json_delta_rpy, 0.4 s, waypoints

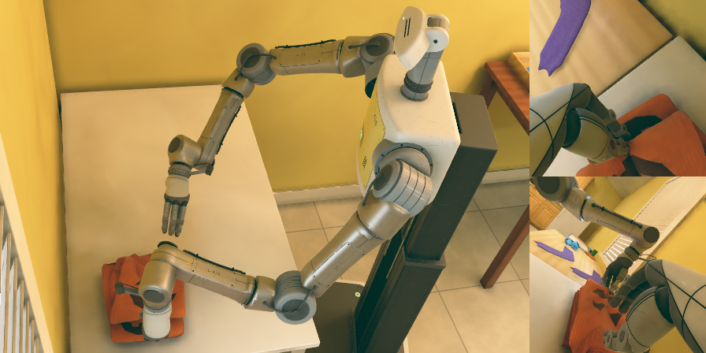R 606 89 907, 8 57 -82, -5 82 56, 32, tips 15 26 134, 24 75 135, 7 75 135, -11 76 132. L 634 360 864, 17 -60 -78, 20 -76 62, 0, tips 17 -42 135, 26 -55 136, 9 -55 136, -11 -52 132. Base. Camera 473 1230 2365, -6 -69 -72, -99 -5 12

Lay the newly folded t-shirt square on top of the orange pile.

{"right": {"position": {"x": 0.0, "y": 0.1, "z": 0.0}, "thumb": {"thumb_x": -0.2, "thumb_y": 0.0, "thumb_z": 0.0}, "index": {"index_x": 0.0, "index_y": 0.1, "index_z": 0.0}, "ring": {"ring_x": 0.0, "ring_y": 0.1, "ring_z": 0.0}}, "left": {"position": {"x": -4.0, "y": 11.3, "z": 6.0}, "rotation": {"roll": -2.9, "pitch": -0.8, "yaw": 0.1}, "thumb": {"thumb_x": 5.7, "thumb_y": -42.1, "thumb_z": -22.6}, "index": {"index_x": -7.5, "index_y": 23.7, "index_z": -12.0}, "middle": {"middle_x": -3.6, "middle_y": 13.6, "middle_z": -7.6}, "ring": {"ring_x": 0.0, "ring_y": -0.2, "ring_z": -0.5}}, "base": {"forward": -0.1, "left": -0.1, "turn_left": 0.0}}
